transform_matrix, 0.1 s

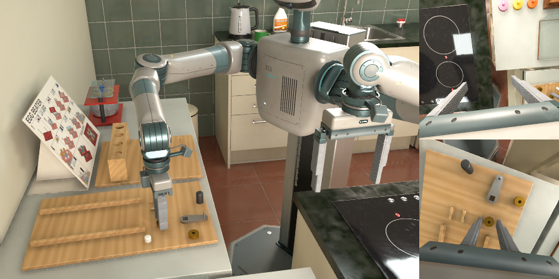R 660 84 35, 0 0 -100, 31 95 0, 42. L 413 475 263, 0 0 -100, 91 -42 0, 128. Base. Camera 1086 889 743, -53 -72 -46, -80 60 -1
right matrix: -0.950 0.312 0.002 0.660 0.312 0.950 -0.005 0.084 -0.004 -0.004 -1.000 0.035; gripper: 0.042
left matrix: 0.419 0.908 -0.001 0.413 0.908 -0.419 -0.001 0.475 -0.001 0.000 -1.000 0.263; gripper: 0.128
base: 0.000 0.000 0.000

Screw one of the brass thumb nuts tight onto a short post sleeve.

right matrix: -0.950 0.311 0.005 0.660 0.311 0.950 -0.006 0.085 -0.007 -0.004 -1.000 0.025
left matrix: 0.419 0.908 -0.001 0.413 0.908 -0.419 0.000 0.475 -0.001 -0.001 -1.000 0.263
